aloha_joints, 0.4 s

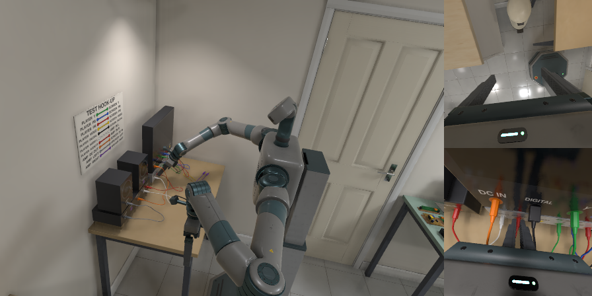R joints 73 49 -101 88 -131 46 60, 746 -359 863, 53 0 -85, 0 -100 0, 10. L joints 80 89 -67 142 -80 98 -127, 331 421 1116, 0 0 -100, 0 -100 0, 128. Torso joints 800. Base. Camera 209 1127 1918, 8 -88 -46, -98 -16 13
[1.404, 1.561, -1.175, 2.478, -1.390, 1.712, -2.211, 1.00, 1.281, 0.856, -1.763, 1.538, -2.288, 0.796, 1.047, 0.08, 0.800, 0.000, 0.000, 0.000]

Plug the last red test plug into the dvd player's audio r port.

[1.405, 1.562, -1.175, 2.479, -1.389, 1.712, -2.211, 1.00, 1.274, 0.864, -1.754, 1.551, -2.312, 0.794, 1.063, 0.00, 0.800, 0.000, 0.000, 0.000]
